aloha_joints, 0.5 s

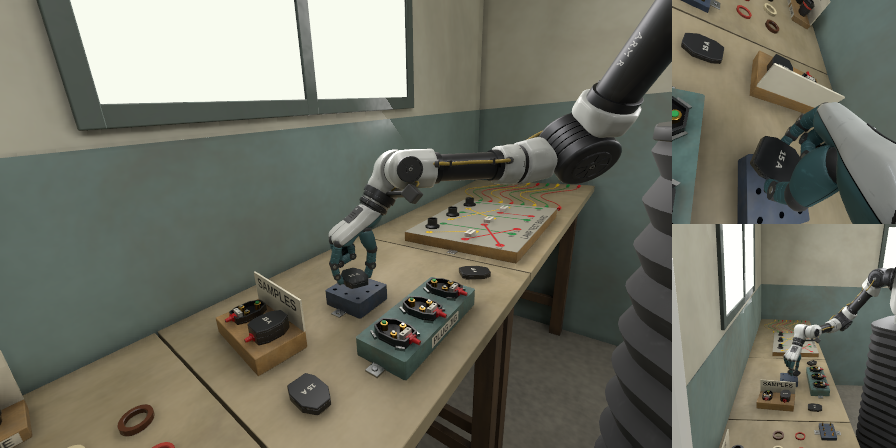R joints -3 35 98 43 -57 -14, 431 -386 82, 0 -1 -100, 96 28 0, 27, tips 15 18 124, 16 75 125, 6 45 63, -10 42 56, -22 42 51. Torso joints 455. Base. Camera 451 198 375, 1 -95 -30, -100 2 -9
[-0.055, 0.608, 1.709, 0.743, -0.995, -0.240, 0.28, 0.015, 0.018, 0.124, 0.016, 0.075, 0.125, 0.006, 0.045, 0.063, -0.010, 0.042, 0.056, -0.022, 0.042, 0.051, 0.455, 0.000, 0.000, 0.000]

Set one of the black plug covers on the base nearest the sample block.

[-0.130, 0.440, 1.938, 0.771, -1.216, -0.554, 0.12, 0.016, 0.039, 0.120, 0.018, 0.053, 0.120, 0.006, 0.045, 0.063, -0.010, 0.042, 0.056, -0.021, 0.041, 0.051, 0.455, 0.000, 0.000, 0.000]
